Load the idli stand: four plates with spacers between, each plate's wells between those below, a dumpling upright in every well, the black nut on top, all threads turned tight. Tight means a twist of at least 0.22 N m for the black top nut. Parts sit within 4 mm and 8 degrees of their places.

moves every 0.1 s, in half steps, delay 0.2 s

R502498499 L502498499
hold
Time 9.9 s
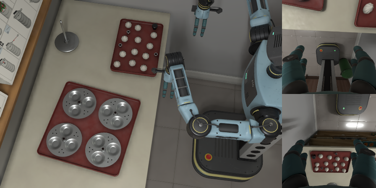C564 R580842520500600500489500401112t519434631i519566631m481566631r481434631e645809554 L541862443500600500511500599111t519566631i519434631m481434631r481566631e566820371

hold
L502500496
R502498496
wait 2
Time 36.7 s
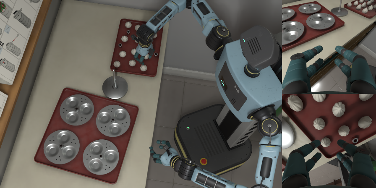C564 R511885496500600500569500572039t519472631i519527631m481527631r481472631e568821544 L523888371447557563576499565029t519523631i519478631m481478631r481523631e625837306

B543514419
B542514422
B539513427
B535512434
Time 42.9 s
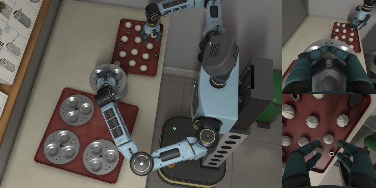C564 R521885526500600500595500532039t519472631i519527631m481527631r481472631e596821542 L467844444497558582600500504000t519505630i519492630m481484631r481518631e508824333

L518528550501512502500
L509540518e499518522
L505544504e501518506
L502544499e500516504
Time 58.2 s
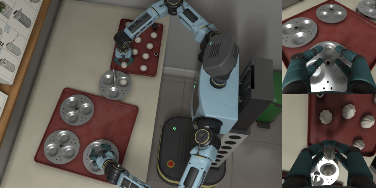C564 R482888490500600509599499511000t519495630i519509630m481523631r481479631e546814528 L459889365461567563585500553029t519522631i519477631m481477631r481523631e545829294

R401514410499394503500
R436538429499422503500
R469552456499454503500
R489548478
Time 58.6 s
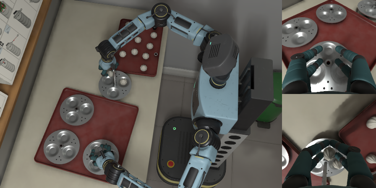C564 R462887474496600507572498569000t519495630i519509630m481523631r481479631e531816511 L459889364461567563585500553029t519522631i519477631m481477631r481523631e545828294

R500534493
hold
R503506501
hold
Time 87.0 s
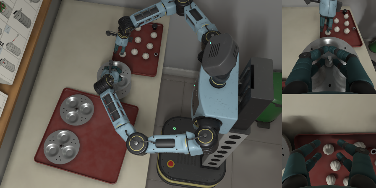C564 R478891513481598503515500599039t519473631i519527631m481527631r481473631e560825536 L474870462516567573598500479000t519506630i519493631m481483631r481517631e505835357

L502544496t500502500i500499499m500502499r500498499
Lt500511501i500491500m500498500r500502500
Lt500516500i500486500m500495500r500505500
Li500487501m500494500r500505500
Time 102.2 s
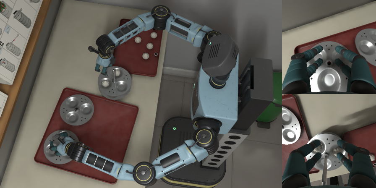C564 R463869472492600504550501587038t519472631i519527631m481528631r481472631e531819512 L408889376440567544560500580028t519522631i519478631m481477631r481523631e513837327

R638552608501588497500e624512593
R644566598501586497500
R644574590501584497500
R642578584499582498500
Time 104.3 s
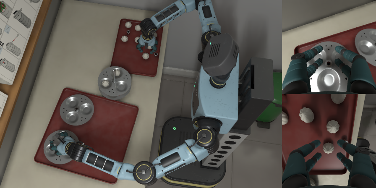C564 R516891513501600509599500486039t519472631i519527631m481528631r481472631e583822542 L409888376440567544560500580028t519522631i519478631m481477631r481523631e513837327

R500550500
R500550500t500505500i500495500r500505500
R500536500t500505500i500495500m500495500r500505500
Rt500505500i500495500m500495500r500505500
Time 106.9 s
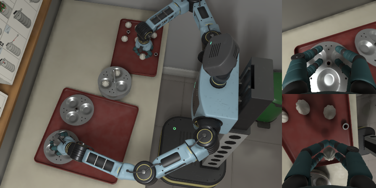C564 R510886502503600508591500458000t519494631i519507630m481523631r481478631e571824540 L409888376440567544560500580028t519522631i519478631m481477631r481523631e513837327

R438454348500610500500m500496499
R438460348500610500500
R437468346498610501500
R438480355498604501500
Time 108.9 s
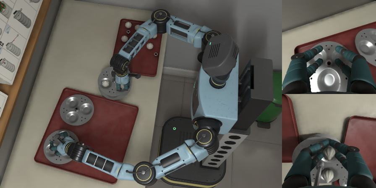C564 R486883451509600499485500401000t519494630i519507630m481523631r481478631e531828510 L409889376440567544560500580028t519522631i519478631m481477631r481523631e513837327

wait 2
R501502502
R501504502
Rt500496500i500502499m500498499r500501499
R503494501t500486501i500512501m500502500r500497500
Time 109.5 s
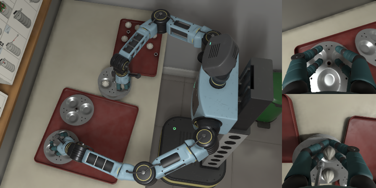C564 R487883451509600499485500401000t519494630i519507630m481523631r481478631e531828511 L408888376440567544560500580028t519522631i519478631m481477631r481523631e513837327

R508468498t500484501i500519501m500505500r500495500
R517440501499500498500t500490501i500511501m500497501r500503501
R544438534499500494500t500495500i500506500m500498500r500502500
R573452575498500489500
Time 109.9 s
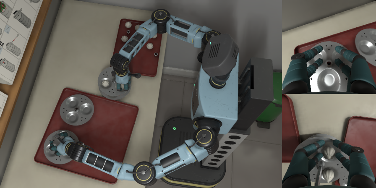C564 R487881451509600499485500401023t519481631i519520631m481525631r481475631e531828511 L408889376440567544560500580028t519522631i519478631m481477631r481523631e513837327

R595482613498500485500
R605506635497500483500e608494605
R608526643497500480500
R609536645497500480500
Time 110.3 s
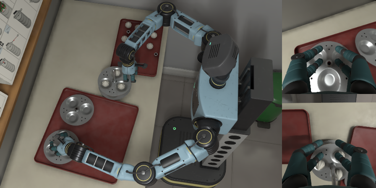C564 R497874462513599498485500401028t519478631i519522631m481522631r481478631e538825520 L409889376440567544560500580028t519522631i519478631m481477631r481523631e513837327

R608544643497498480500
R608548643497498480500
R607550641497498480500
R604552636500500481500
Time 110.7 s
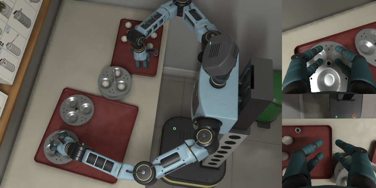C564 R514880485522597496486499401029t519478631i519522631m481522631r481478631e558825535 L409888376440567544560500580028t519522631i519478631m481477631r481523631e513837327

R589546616500500484500
R572536592500500488500
R545522559
R526510531501500495500
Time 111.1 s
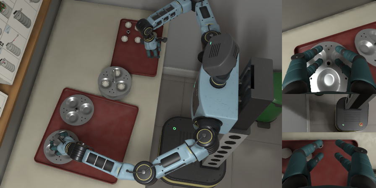C564 R529888506531595495486499401029t519478631i519522631m481522631r481478631e578823541 L409888376440567544560500580028t519522631i519478631m481477631r481523631e513837327

hold
R504500502
hold
hold
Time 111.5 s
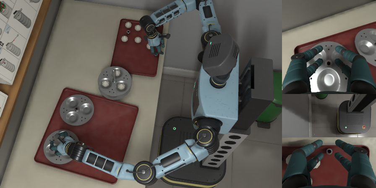C564 R533890511534594495486500401029t519478631i519522631m481522631r481478631e584822542 L409888376440567544560500580028t519522631i519478631m481477631r481523631e513837327

R502522499
R501544497t500505500i500495500m500496500r500504500
R501560497
R502560499t500505500i500495500m500496500r500504500
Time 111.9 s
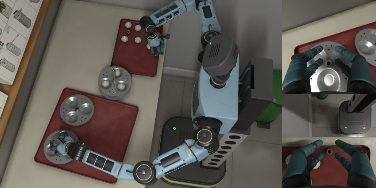C564 R533891511534594495486500401028t519478631i519522631m481522631r481478631e584823542 L409888376440567544560500580028t519522631i519478631m481477631r481523631e513837327

R502544499t500505500i500495500m500496500r500504500
Rt500505500i500495500m500496500r500504500
Rt500505500i500495500m500496500r500504500
Rt500506500i500495500m500501500r500499500
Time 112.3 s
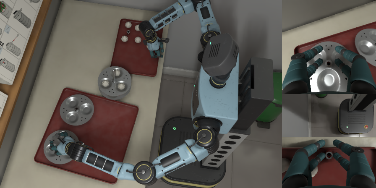C564 R533900511534594495486500401015t519485631i519516631m481518631r481482631e581825542 L409888376440567544560500580028t519522631i519478631m481477631r481523631e513837327

Rt500505500i500495500r500499500
Rt500506500i500495500
Rt500505500i500495500
Ri500495500
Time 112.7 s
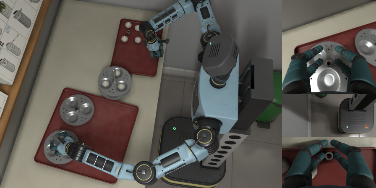C564 R533901511534594495486500401003t519491631i519510631m481518631r481482631e581825542 L409888376440567544560500580028t519522631i519478631m481477631r481523631e513837327

Rt500502499i500497499m500497499r500504499
Rt500506497i500492496m500491497r500509497
Rt500502499i500496499m500496500r500505500
Rt500503499i500496498m500498499r500502499
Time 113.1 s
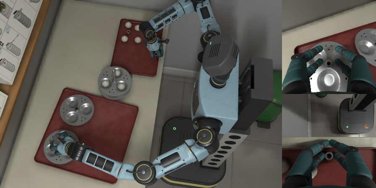C564 R533901511534594495486500401000t519494631i519508631m481518631r481483631e581825542 L409888376440567544560500580028t519522631i519478631m481477631r481523631e513837327

R501498497t500504499i500494498m500496499r500504499
Rt500504498r500504498
Rm500496499
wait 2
R502490499t500503499i500495498
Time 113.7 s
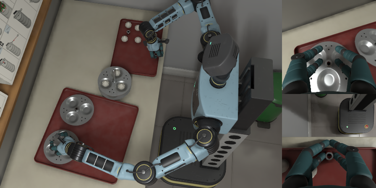C564 R533901511534594495486500401000t519495631i519507631m481517631r481484631e581825542 L409888376440567544560500580028t519522631i519478631m481477631r481523631e513837327

R501476497500498500500
R498448497500492500500
R489422493500480500500
R465400484500448500500
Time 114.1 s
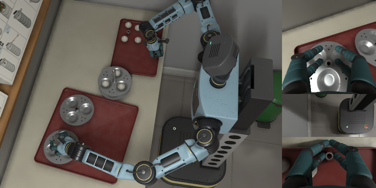C564 R533900511534594495486500401000t519495631i519507631m481517631r481484631e581825542 L409888376440567544560500580028t519522631i519478631m481477631r481523631e513837327

R441392473500412500500e423492488
R419390463500382500500e393492478
R407392456500366500500t500502499i500496498e384486470
R404396453500358500500e388468465
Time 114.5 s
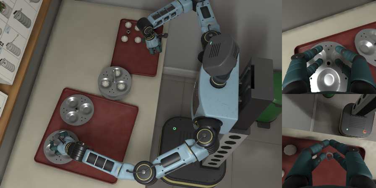C564 R530888510534594500501500400000t519495631i519507631m481517631r481484631e578824541 L409888376440567544560500580028t519522631i519478631m481477631r481523631e513837327

R404400450500354500500e400438462 Le498500504
R407406447500354500500t500502498i500496498e417416459
R409414443503354501500e434416461
R410422437501354502500
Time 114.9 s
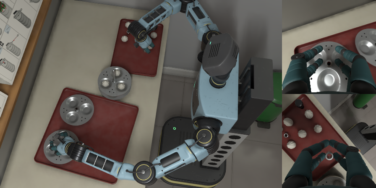C564 R513870503523594524574499432000t519494631i519507631m481517631r481484631e561819537 L408888376440567544560500580028t519522631i519478631m481477631r481523631e513836327

R411432430501354502500
R414442424500354500500
R414452416500354500500
R414462409498354501500e466486471
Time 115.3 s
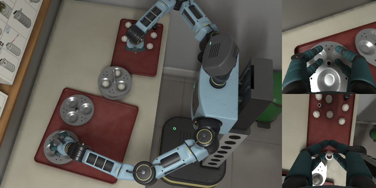C564 R498857493499594534600499506000t519494630i519507631m481517631r481484631e551808530 L409889376440567544560500580028t519522631i519478631m481477631r481523631e513836327

R415470402498354501500e470488474
R418480395497354502500e462504469
R420486392497358502500
R430494400497372502500i500497498
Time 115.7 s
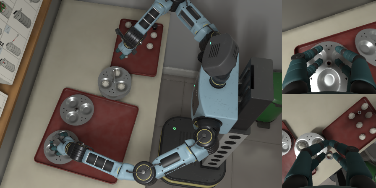C564 R484850479476594523566498575000t519494630i519507631m481517631r481484631e545805525 L409888376440567544560500580028t519522631i519478631m481477631r481523631e513836327

R442498416498394504500
R462500446498430504500
R481500472
R494500490
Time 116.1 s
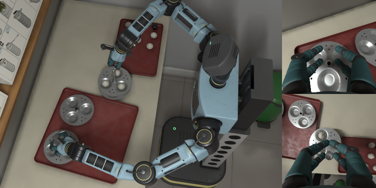C564 R473849464467594504507499600000t519494630i519507631m481517631r481484631e539806520 L408889376440567544560500580028t519522631i519478631m481477631r481523631e513836327

hold
hold
hold
hold
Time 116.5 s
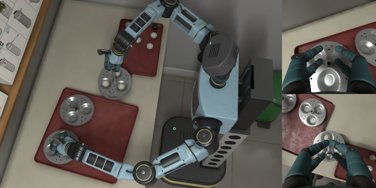C564 R469849459466594495484499599000t519494630i519507630m481517631r481484631e538807518 L409888376440567544560500580028t519522631i519478631m481477631r481523631e513836327

R503510501
R504522502
R505534501498500504500
R505540501497500511500
R508548502496500528500
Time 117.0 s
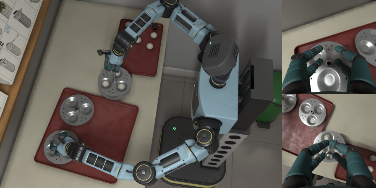C564 R469850459466594495484500599000t519494630i519507630m481517631r481484631e538808519 L409888376440567544560500580028t519522631i519478631m481477631r481523631e513836327

R512554504494500544500
R514558503491500555500
R515562502490500557500
R513572499491498547500
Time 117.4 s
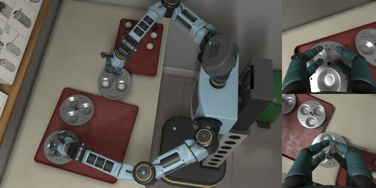C564 R469857459455589494484499599000t519494630i519507630m481517631r481484631e541812523 L408889376440567544560500580028t519522631i519478631m481477631r481523631e513836327

R512582497493498535500
R508578498t500502499
R506564499i500497499
R504540500t500497500i500502499m500499499r500501499
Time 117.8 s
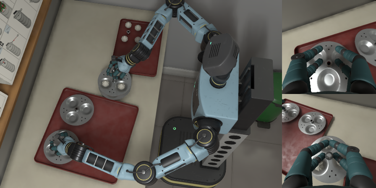C564 R470866459435575490485500599000t519494630i519507630m481517631r481484631e548820529 L409888376440567544560500580028t519522631i519478631m481477631r481523631e513836327

R503522501t500487501i500511501m500503500r500497500
Rt500482501i500517501m500505500r500493501
Rm500505500
Rt500493500m500503500
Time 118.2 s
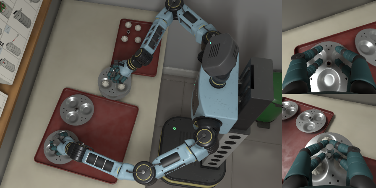C564 R471876459430571489484500599004t519490630i519510630m481518631r481484630e549825529 L408889376440567544560500580028t519522631i519478631m481477631r481523631e513836327

Ri500503500
hold
hold
R520474502t500501500i500499500 L503514501
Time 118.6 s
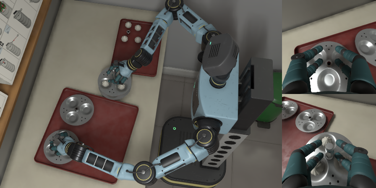C564 R471877459431571489484500599032t519476631i519524631m481522631r481478631e549825529 L409888376440567544560500580028t519522631i519478631m481477631r481523631e513836327

R540450508 L503530501t500495500i500505500m500505500r500495500
R563430527501502497500e549462534 L504544500
R574430553502504492500t500496500i500504500m500505500r500495500 L504542500t500495500i500505500m500505500r500495500
R561462592503510482500 L504532500500498500500t500495500i500505500m500505500r500495500
R535504626504514472500 Lt500495500i500505500m500505500r500495500
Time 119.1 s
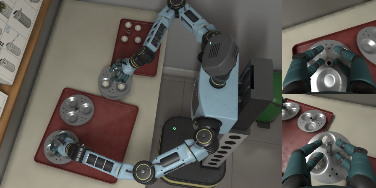C564 R475871461431571489484500599030t519477631i519523631m481522631r481478631e552822532 L408892376441567544560500580021t519519631i519481631m481480631r481520631e513838328

R510536651503516466500 Lt500495500i500505500m500501500r500501500
R496552664503518463500 Lt500495500i500505500m500500499r500501500
R494556667502520461500 Lt500495500i500505500
R494558667500520462500e529500508 Lt500495500i500505500
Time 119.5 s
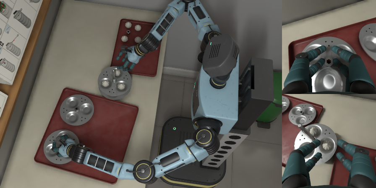C564 R482869478439579494490500600038t519473631i519527631m481527631r481473631e566819538 L409896376440567544559500581010t519513631i519486631m481482632r481517631e513840329

R494556667500520462500e511498503 L502500499t500495500i500505500
R493558666499520463500 Lt500496500i500505500m500499500
R495558665499518463500 Lt500496498i500508496m500508498r500491497
R495556657500518465500 Lt500489493i500519489m500520492r500479491
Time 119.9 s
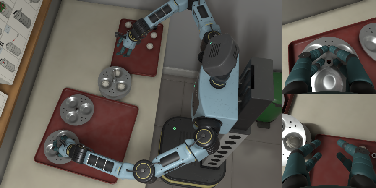C564 R481878504456590500500501600038t519473631i519527631m481527631r481473631e572820540 L409896376440567544559500581000t519507631i519492631m481482631r481518631e513840330

R496546636498516471500 Lt500494496i500511494m500512496r500487496
R497536607500512477500 Lt500499499i500502498m500503499r500496499
R498520567501508486500 Lt500500499i500501499
hold
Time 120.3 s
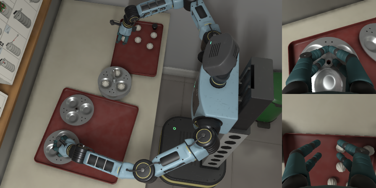C564 R480887527473596502509501600038t519473631i519527631m481527631r481473631e569821539 L409896376440567544559500581000t519505630i519494630m481483630r481516631e513840330

Lm500504499
Lt500499500
hold
R501500497 Lt500498500
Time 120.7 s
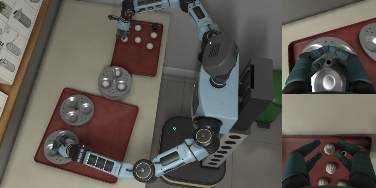C564 R480890538481598502514501599038t519473631i519527631m481527631r481473631e566821538 L409896376440567544559500581000t519507630i519493630m481482631r481516631e513840330

Li500503499
hold
R501500497
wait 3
L502494499
L502484499
L503464501
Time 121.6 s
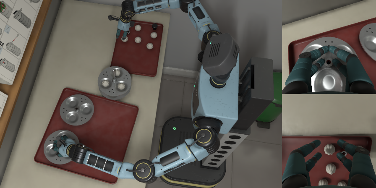C564 R480891538481598503514500599038t519473631i519527631m481527631r481473631e565822538 L409896376440567544559500581000t519507630i519493630m481482631r481516631e513840330

L505444504501502502500
L521426523501508502500
L537420545500516500500
L558424577500526500500
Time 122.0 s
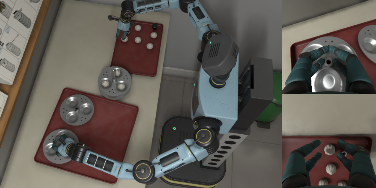C564 R479891538481598503514500599038t519473631i519527631m481527631r481473631e565822538 L409892376440567544559500581000t519507630i519493630m481482631r481516631e513838328

L576436601500534500500
L589444616500538500500
L595448625502540499500
L595450625502540499500t500498499
